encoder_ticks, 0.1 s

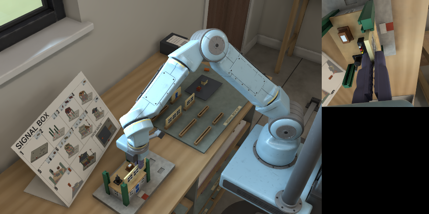R joints -21 43 48 96 -56 69 -27, 392 418 158, 0 0 -100, -100 0 0, 4. Torso joints 543. Base. Camera -74 943 1062, 43 -60 -68, -82 -58 0
1811,2538,2598,3136,1413,2829,1741,4,543,0,0,2048

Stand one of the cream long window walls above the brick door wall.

1806,2551,2588,3147,1407,2803,1761,0,543,0,0,2048
